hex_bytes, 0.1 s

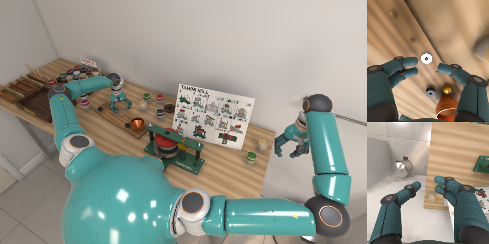R 407 614 452, 1 100 0, -95 0 31, 27, tips 0 -23 146, 12 21 146, -12 22 147. L -368 876 957, 0 100 1, 95 -1 33, 35, tips 0 27 129, 12 -25 130, -12 -26 131. Base. Camera 926, 2 71 70, 100 -3 0

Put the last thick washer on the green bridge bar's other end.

800800800800800800C8A80080080080080080080080080080180185A800800800B76800800800800800800800800800800800800
